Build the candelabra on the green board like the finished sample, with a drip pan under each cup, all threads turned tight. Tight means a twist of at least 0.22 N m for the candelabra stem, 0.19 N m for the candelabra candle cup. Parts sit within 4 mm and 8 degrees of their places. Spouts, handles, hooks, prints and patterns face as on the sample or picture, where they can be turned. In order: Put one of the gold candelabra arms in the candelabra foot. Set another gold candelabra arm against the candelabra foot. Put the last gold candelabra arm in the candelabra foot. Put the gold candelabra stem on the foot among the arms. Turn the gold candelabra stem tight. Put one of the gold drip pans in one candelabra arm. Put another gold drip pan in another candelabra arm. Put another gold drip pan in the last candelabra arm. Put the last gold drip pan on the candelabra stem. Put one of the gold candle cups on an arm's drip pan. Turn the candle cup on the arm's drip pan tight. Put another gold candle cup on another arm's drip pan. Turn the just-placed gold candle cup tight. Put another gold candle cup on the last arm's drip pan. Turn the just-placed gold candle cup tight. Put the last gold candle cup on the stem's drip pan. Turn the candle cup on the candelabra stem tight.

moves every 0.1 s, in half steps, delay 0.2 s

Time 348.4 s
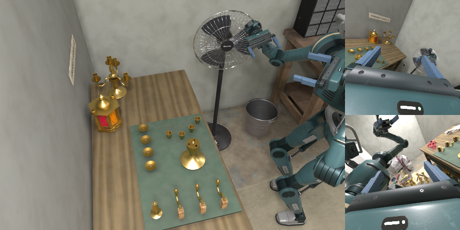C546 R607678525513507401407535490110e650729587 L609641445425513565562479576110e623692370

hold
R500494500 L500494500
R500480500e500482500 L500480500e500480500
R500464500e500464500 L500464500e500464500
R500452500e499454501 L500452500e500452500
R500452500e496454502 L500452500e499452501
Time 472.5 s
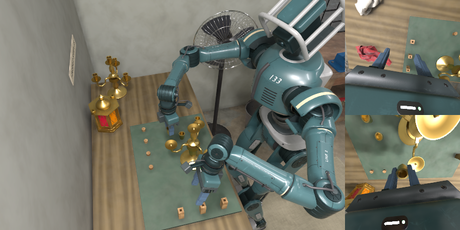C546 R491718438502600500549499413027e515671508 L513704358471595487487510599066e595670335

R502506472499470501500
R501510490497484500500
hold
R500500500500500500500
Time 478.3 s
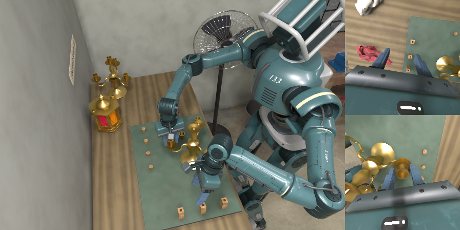C546 R491726431503600501405503468039e517676500 L513704358470595487487510599066e595670335

R500500500497390500500
R500502500499390499500
R500502500499388499500
R500500500497388500500
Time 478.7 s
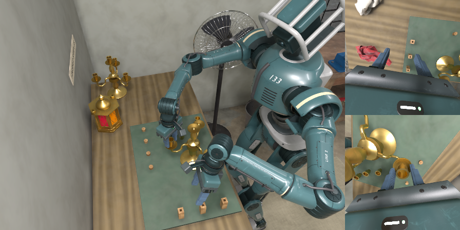C546 R491726431502600501443502418039e517675500 L513704358470595487487510599066e595670335

R500500500497388500500
R500500500499390499500
R500500500499390499500
R500500500499396499500
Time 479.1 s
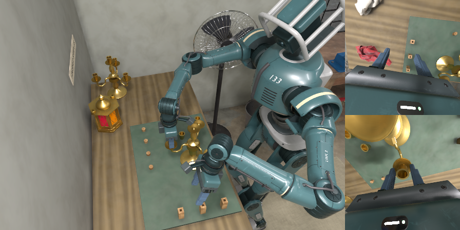C546 R492726431502600500523500403039e517674500 L513704358470595487487510599066e595670335

R500500500499434499500
R499500499500476500500
hold
R500500500
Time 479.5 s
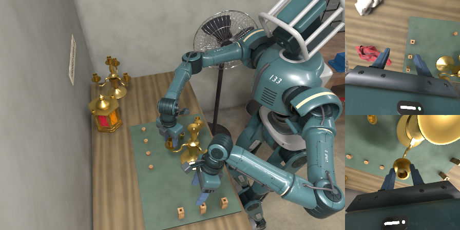C546 R491726431503600500573498432039e517673500 L513704358470595487487510599066e595670335

R500500500500502500478
hold
R500500500
hold
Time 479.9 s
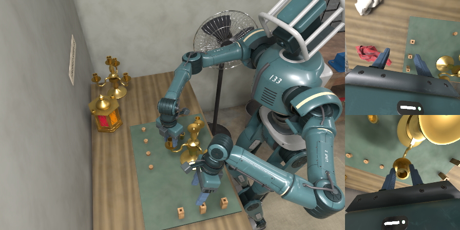C546 R491726431503600501573498432032e517673500 L513704358470595487487510599066e595670335

R500500500500506500500
R500500500500542500500
R500500500501582501500
R500500500501602501500
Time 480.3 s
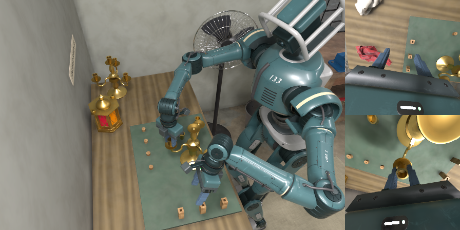C546 R491726431503600501570499428027e517673500 L513704358470595487487510599066e595670335

R500500500501604501500e501514501
R500502500501604501500
R500502500501606501500
R500502500501606501500
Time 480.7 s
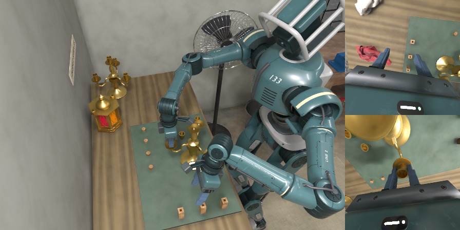C546 R491726431503600501503501400027e517675500 L513704358470595487487510599066e595670335

R501502499501604501500
R501502499501604501500
R501502499501606501500
R500502500501604501500
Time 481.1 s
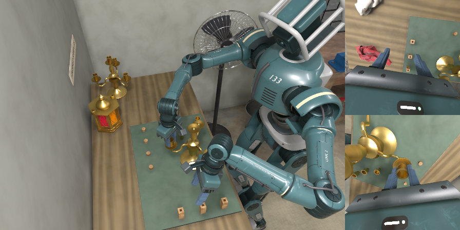C546 R491726431503600501432503427027e517676500 L513704358470595487487510599066e595670335

R500502500501604501500
R500502500501606501500
R500502500501606501500
R499500499501604501500
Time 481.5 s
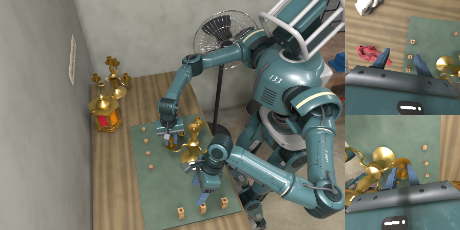C546 R492727431503600500400503506027e517677500 L513704358470595487487510599066e595670335

R499500499503604500500
R499500499501606501500
R500500500501606501500
R499500499503604500500
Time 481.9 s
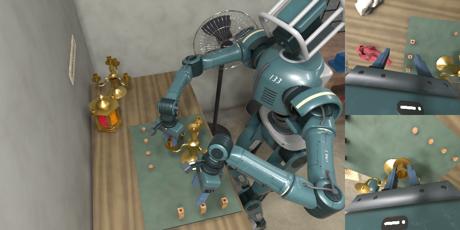C546 R492727431503600500433502575027e518678500 L513704358470595487487510599066e595670335

R499502499503606500500
R500500500501606501500
R499500501501600501500
R499500501503576500500
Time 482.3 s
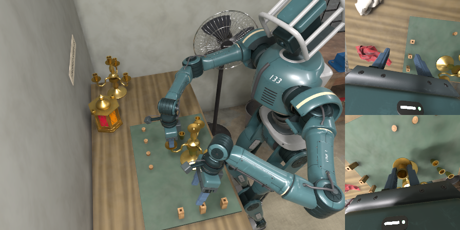C546 R492727431503600500496500600027e518679500 L513704358470595487487510599066e595670335

R500500500503550500500
R500500500501536501500
R499500501500534500500
R499500501500534500500
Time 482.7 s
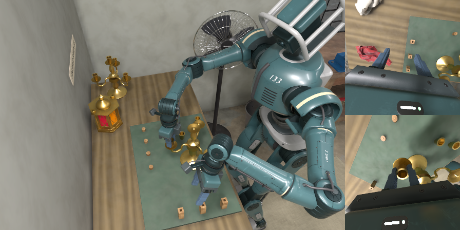C546 R492727431503600500545498589027e518680499 L513704358470595487487510599066e595670335

R500500500501540499500
R500500500503564500500
R500500500503588500500e504512496
R500500500501602501500
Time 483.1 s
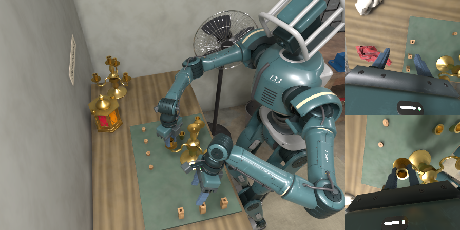C546 R492727431503600500569498572027e518680499 L513704358470595487487510599066e595670335

R500500500501598501500
R500502500501562499500
hold
hold
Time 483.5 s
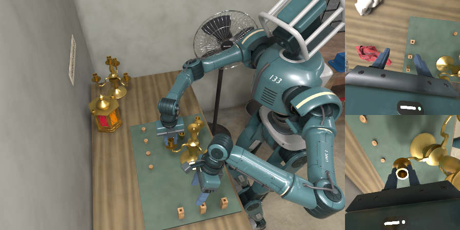C546 R491727431503600501600497509027e519683499 L513704358470595487487510599066e595670335

hold
R500500500500500500512
hold
hold
hold
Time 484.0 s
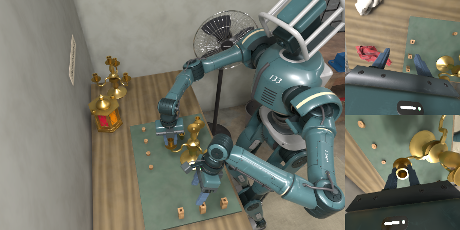C546 R491727431503600501600497507032e519683499 L513704358471595487487510599066e595670335

R500500500500476500500
R500500500497436500500
R500500500497406500500
R499500499497396500500
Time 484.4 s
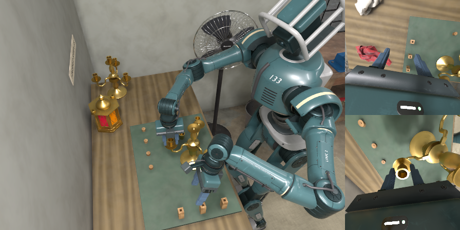C546 R491727431503600501599497514039e519682499 L513704358471595487487510599066e595670335

R499500499499396499500
R500500500499396499500
R500500500497396500500
R499498501497396500500
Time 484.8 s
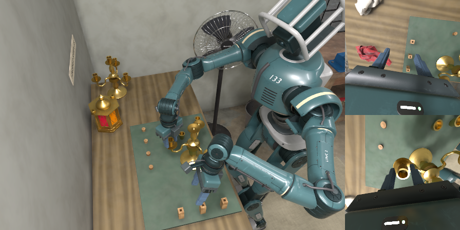C546 R491727430503600500557498582039e518680499 L513704358470595487487510599066e595670335

R500498500499412501500
R500500500500438500500
R500502500500458500500
R500500500500464500500
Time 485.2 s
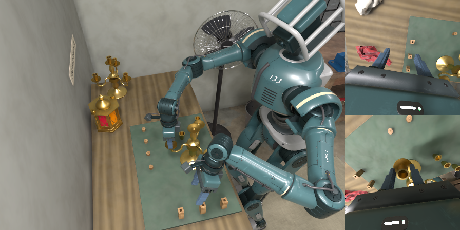C546 R491727431503600500497500600039e518679500 L513704358470595487487510599066e595670335

R500500500499466499500
R500500500499466499500
R500500500499466501500
R500500500499466501500
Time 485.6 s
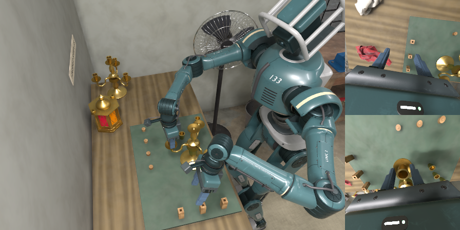C546 R491727430503600500465501594039e518678499 L513704358470595487487510599066e595670335

R500500500500466500500
R500500500500506500500
hold
hold
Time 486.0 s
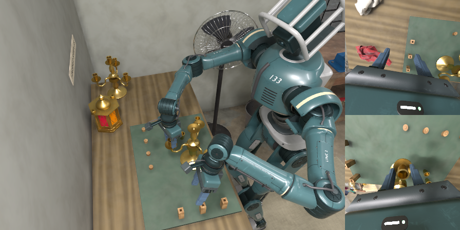C546 R491727430503600500445501583039e518678500 L513704358470595487487510599066e595670335

hold
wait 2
R500500500500492500500
R500500500500458500500
R500500500500420500500
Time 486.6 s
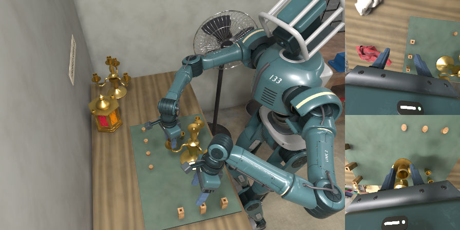C546 R491727430502600500452501588039e518678500 L513704358470595487487510599066e595670335

R501500501499400499500
R501500501499396499500
R500500500497396500500
R501500499497398500500
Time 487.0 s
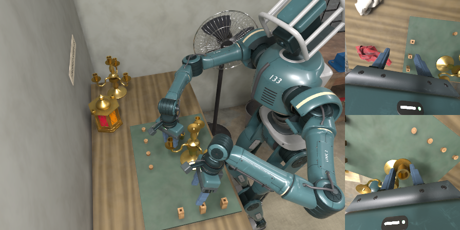C546 R492727430503600500416502554039e517677500 L513704358470595487487510599066e595670335

R500500500499398499500
R499500501499396499500
R500500500499396499500
R500500500497396500500
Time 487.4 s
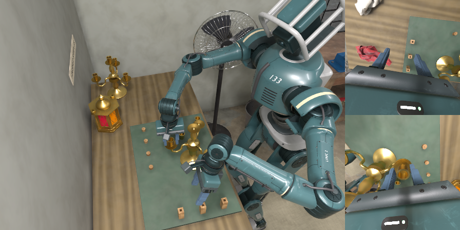C546 R492727431503600500404503471039e517675500 L513704358470595487487510599066e595670335

R500500500497396500500
R500500500499398501500
R500500500500398500500
R500500500499396499500
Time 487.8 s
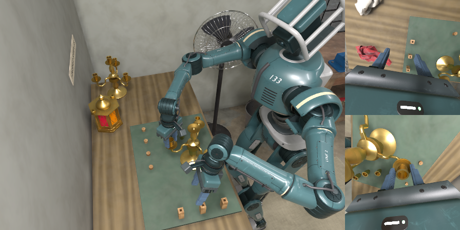C546 R492727431503600500452501413039e517674500 L513704358470595487487510599066e595670335

R500500500499396499500
R500500500499402499500
R500500500499426499500
R500500500499450501500
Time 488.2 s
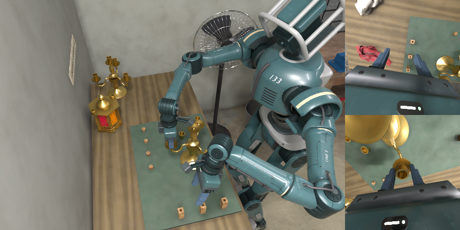C546 R492727431503600500526500403039e517673500 L513704358471595487487510599066e595670335

R500500500499464501500
R500500500500466500500
R500500500500466500500
R500500500500468500500
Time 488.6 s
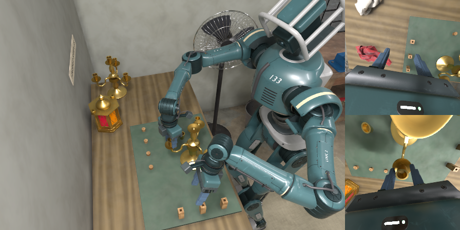C546 R492727431502600500559499420039e517673500 L513704358470595487487510599066e595670335

R500500500500482500500
R500500500500494500500
hold
R500500500500500500478
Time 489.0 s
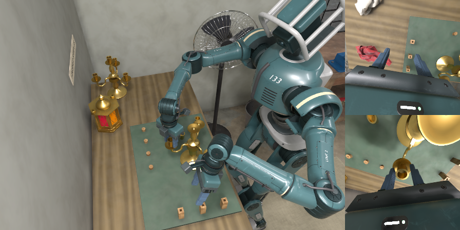C546 R492727431502600500573499432039e517673500 L513704358470595487487510599066e595670335

hold
hold
hold
hold
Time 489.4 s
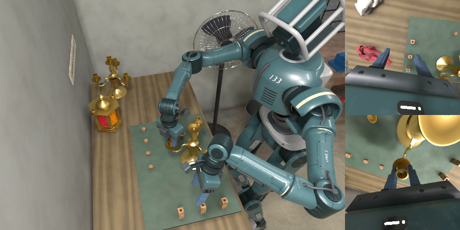C546 R492727431502600500573499432027e517673500 L513704358471595487487510599066e595670335

hold
R500500500500508500500
R500500500500546500500
R500500500501588499500e501510499
R500500500503608500500
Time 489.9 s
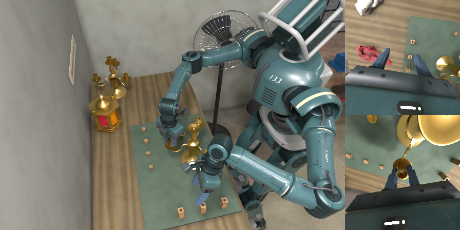C546 R492727431502600500569499428026e517673501 L513704358471595487487510599066e595670335

R500500500501610501500
R500500500501610501500
R500500500500612500500
R500500500501612501500
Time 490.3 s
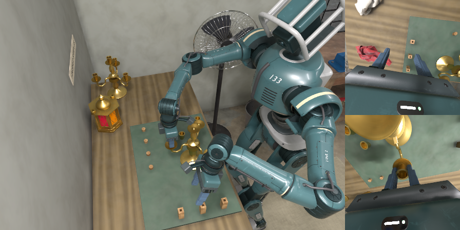C546 R492727431502600501508500400026e517674500 L513704358470595487487510599066e595670335

R500500500503612500500
R501502499501612501500
R501500499501612501500
R500502500500612500500
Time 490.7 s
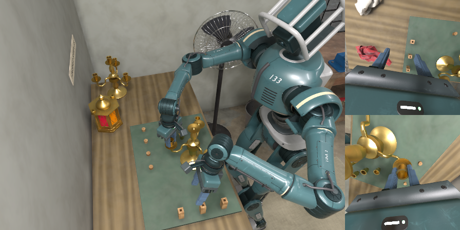C546 R492727431503600501432502427026e517675500 L513704358471595487487510599066e595670335

R500502500501612501500
R500500500501610501500
R500502500501612501500
R500502500501612501500
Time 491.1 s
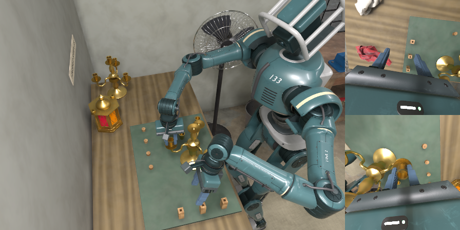C546 R492727431503600501400503501026e517676500 L513704358471595487487510599066e595670335

R500502500501612501500e500510497
R500502500501610501500
R500502500501610501500
R500502500501612501500
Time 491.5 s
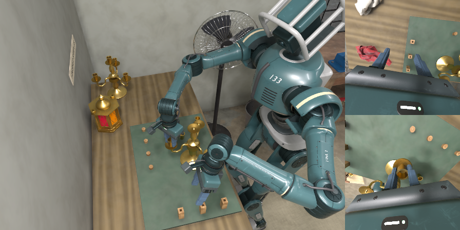C546 R492727431503600500442502581026e518677500 L513704358471595487487510599066e595670335

R500502500503612503500
R501502499503612503500
R501502499501612501500
R500502500501612501500
